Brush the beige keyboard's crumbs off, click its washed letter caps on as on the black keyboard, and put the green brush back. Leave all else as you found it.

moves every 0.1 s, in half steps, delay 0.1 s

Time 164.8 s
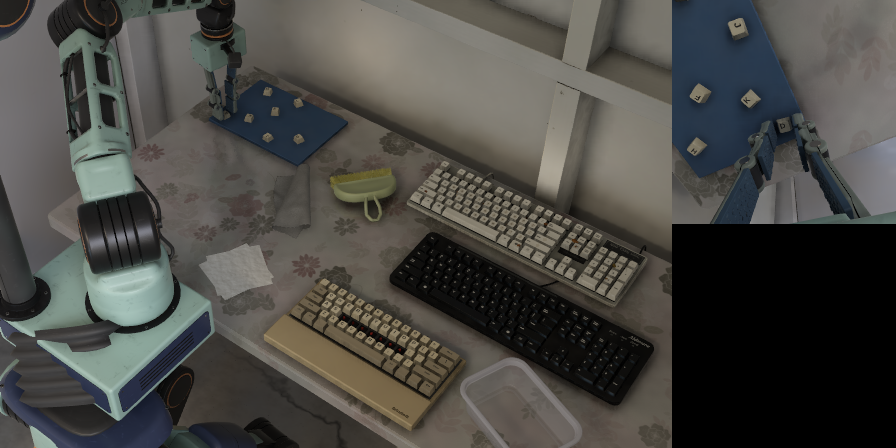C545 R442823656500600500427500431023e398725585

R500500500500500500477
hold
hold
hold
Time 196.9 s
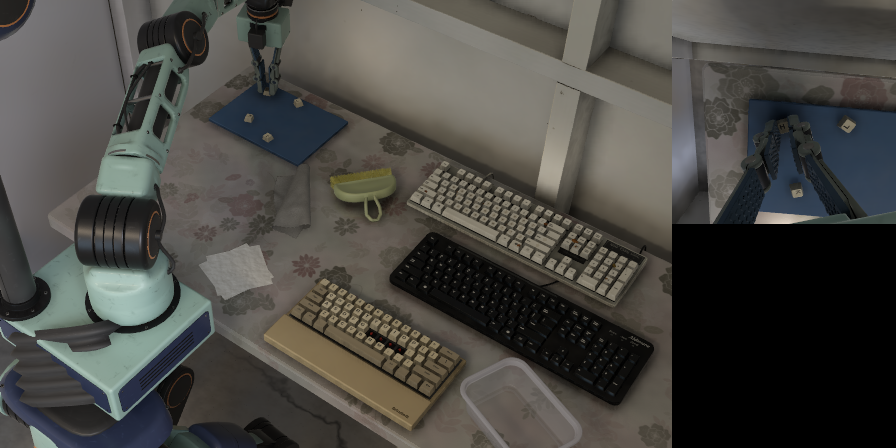C545 R463824675501600504596500471013e431740592

hold
R500496500
R502490499
R502480496
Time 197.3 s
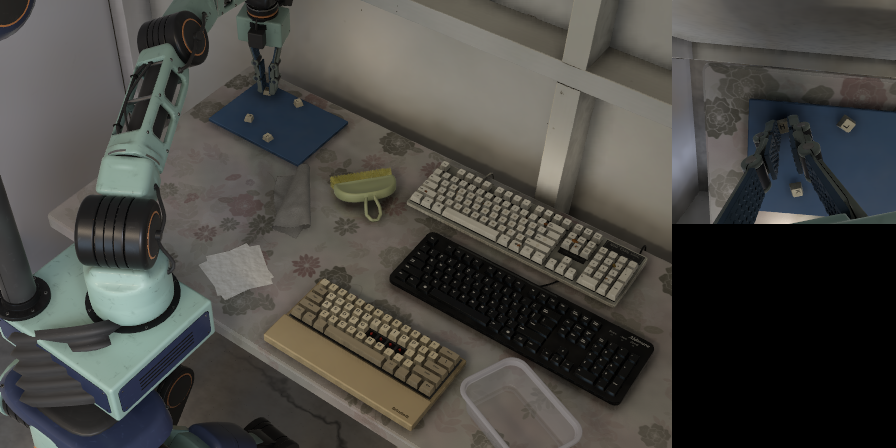C545 R463823675501600504596500471013e431739591

R503474490
R508470471500502500500
R516468448499504498500
R523470420499506498500
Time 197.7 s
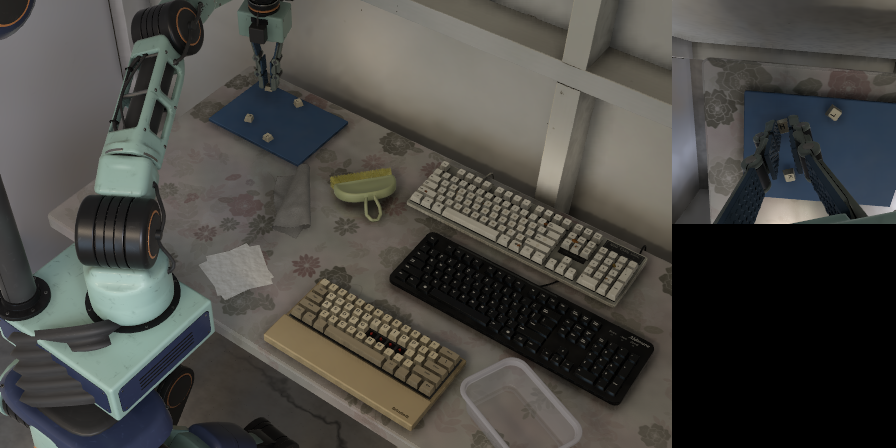C545 R465817671501600504595500470013e430733590

R529476398500506500500
R535486386498506501500
R536494378497508500500e490424447
R538500377497508500500e494436449
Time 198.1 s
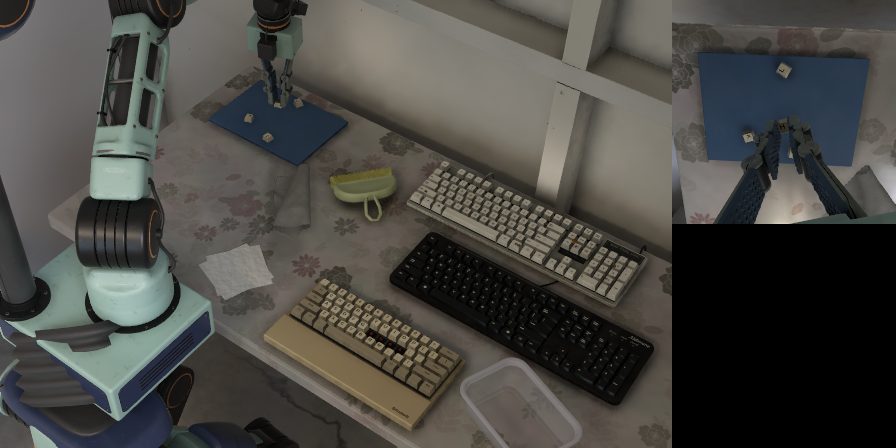C545 R471813648501600505594501465013e426711579

R537500377497508500500
R539500378496508501500
R538502377496508501500
R538502377498508501500
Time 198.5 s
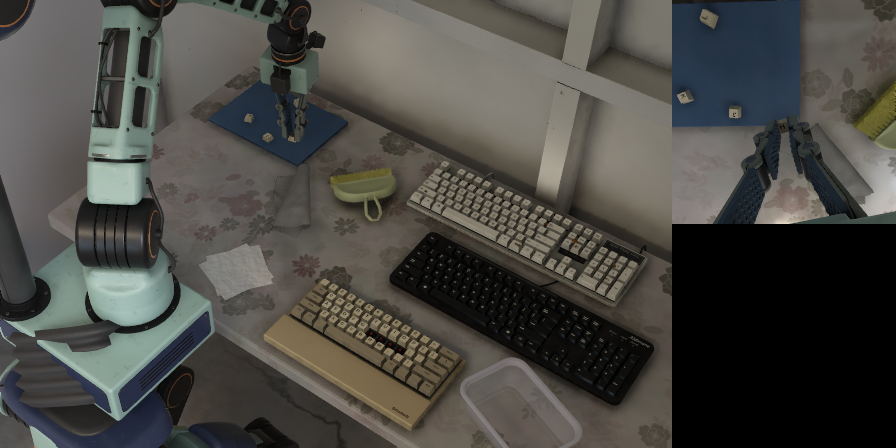C545 R479813621502600505592500460013e426697566

R539500376498508501500
R539500378497508500500
R537500380497508500500e512472453
R537500380499508498500e514476455
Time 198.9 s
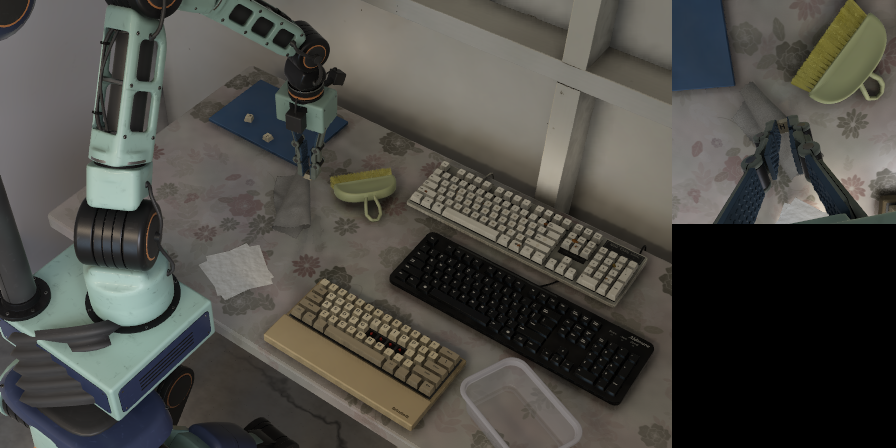C545 R488813594502600504589500454013e431688553

R539500378498508501500
R537500380498508501500
R539500378497508500500
R539500378499508498500
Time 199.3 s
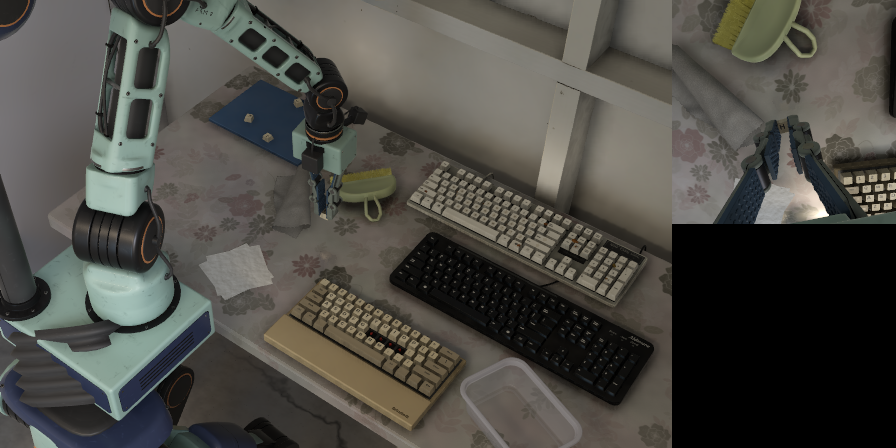C545 R496813567502600504586501449013e435683542

R539500378499508498500
R537500380498508501500
R537502382498508501500
R539506378497508500500e534504482
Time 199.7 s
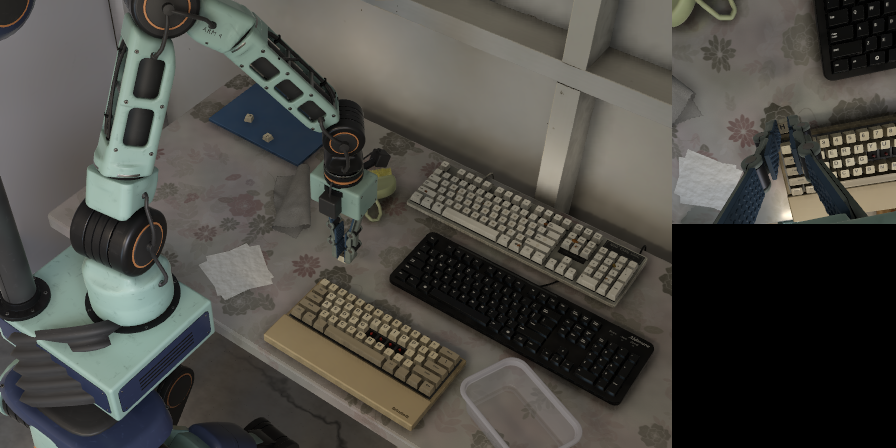C545 R504813540502600504583501444013e440680533

R538510384499506498500e540508487
R534516395499504498500
R530518410499504498500
R520516440
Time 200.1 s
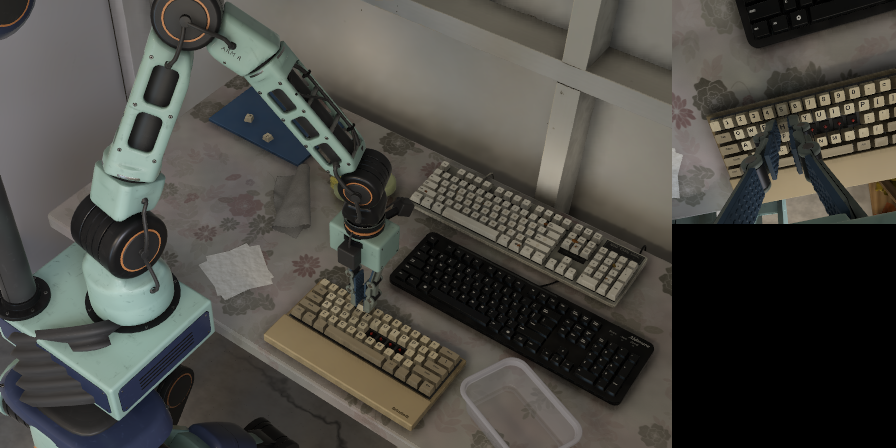C545 R511816516502600504580501441013e450682528

R512512463497502500500
R505506484
hold
R500500500500500500500
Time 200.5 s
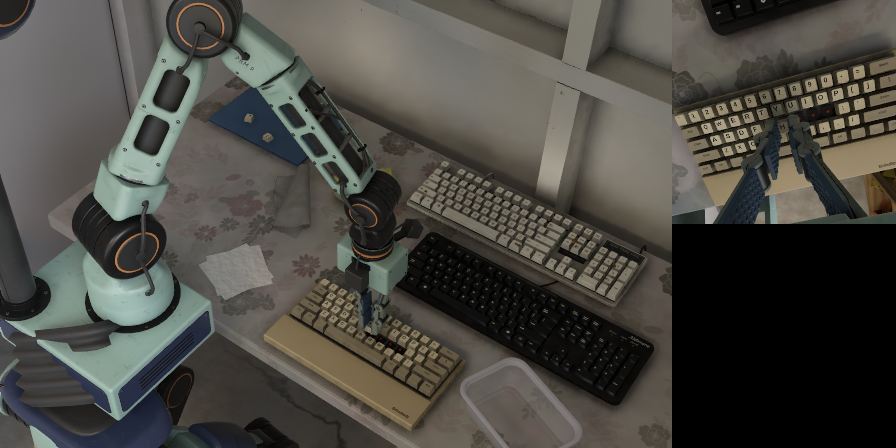C545 R514818508503600503580500439013e455684527

hold
hold
R501502502
R501504502
R500508500
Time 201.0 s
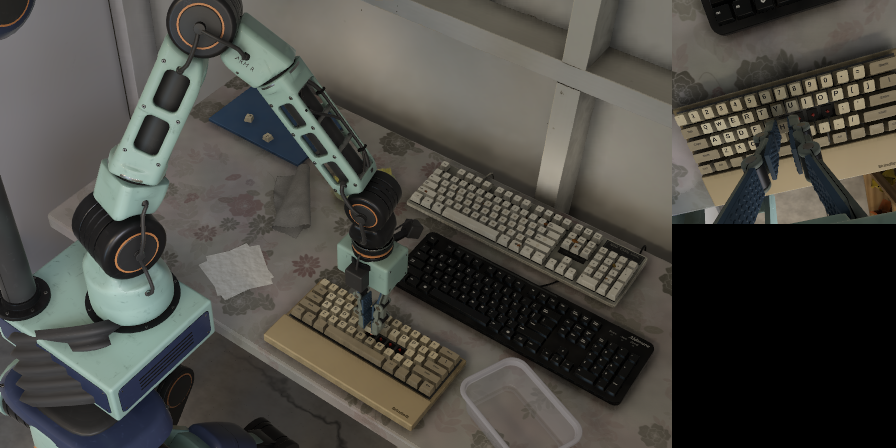C545 R514818508503600503580500440013e456684527

R500510500
R502510499
R502508499500500500510
R500504500500500500507
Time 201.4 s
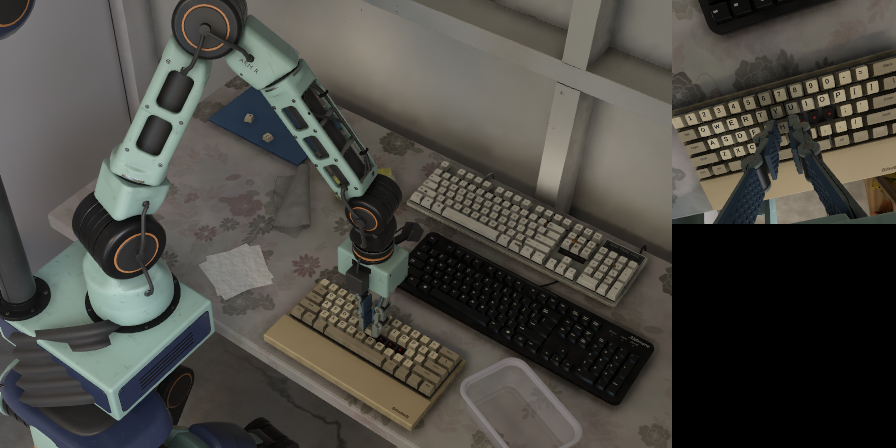C545 R514820508502600503580500439013e457685527

hold
hold
hold
R500496500497500502500
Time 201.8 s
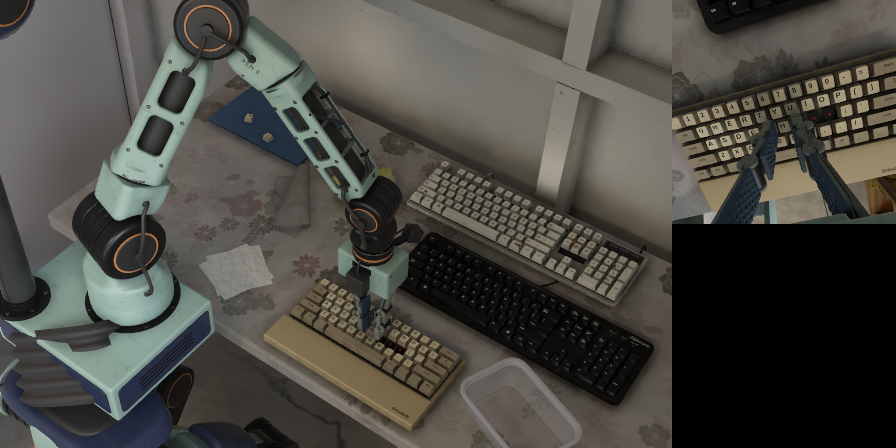C545 R514820508502600503580500439020e458685527

R500492500494500505480
hold
R500500500498500501500
hold
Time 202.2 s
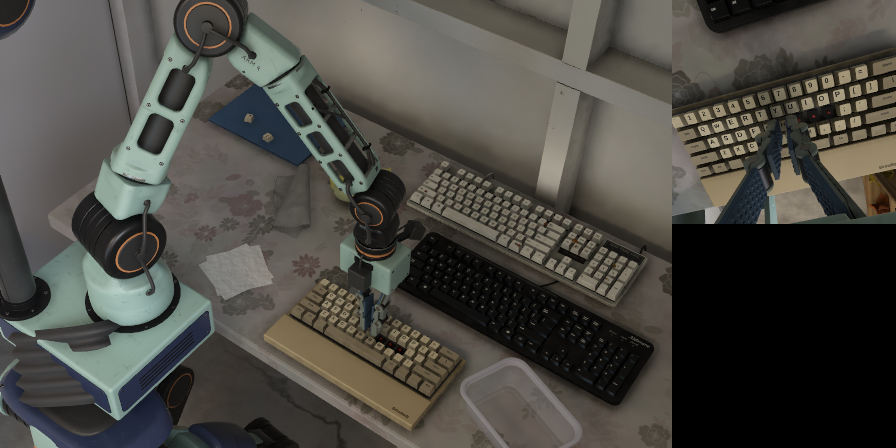C545 R514819508500600500580500439003e457685529

hold
R500506500
R500514500
R500518500
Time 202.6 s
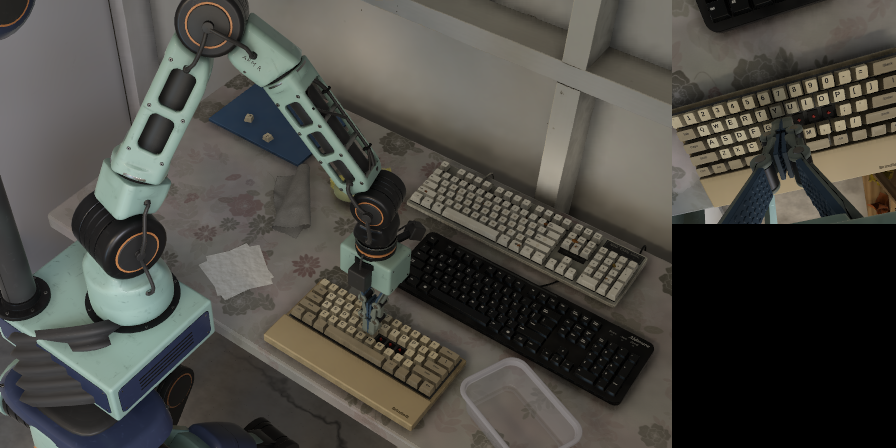C545 R514820508500600500580500439000e458685530

R500518500
R500518500
hold
hold
